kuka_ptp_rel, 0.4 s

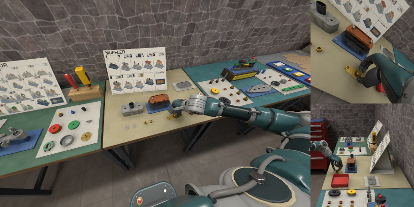R joints 44 78 -61 130 41 -62 62, 448 -248 32, -1 2 -100, 100 -1 -1, 18, tips 15 30 125, 24 64 125, 6 62 125, -10 43 56, -22 42 51. Torso joints 689. Base. Head -16 49. Camera 127 -27 548, 63 -18 -75, -28 -96 0

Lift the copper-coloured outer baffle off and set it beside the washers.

PTP_REL {A1 12.02, A2 -2.04, A3 0.47, A4 0.16, A5 10.47, A6 -8.37, A7 -3.74}
GRIP(53.2)
SET_thumb({thumb_x -0.1, thumb_y -18.3, thumb_z 0.0})
SET_index({index_x 0.0, index_y 18.9, index_z 0.0})
SET_middle({middle_x 0.0, middle_y 19.4, middle_z -0.1})
SET_ring({ring_x 0.4, ring_y -1.5, ring_z 5.6})
SET_little({little_x -0.3, little_y -1.6, little_z 4.7})
SET_torso({t1 -1.3})
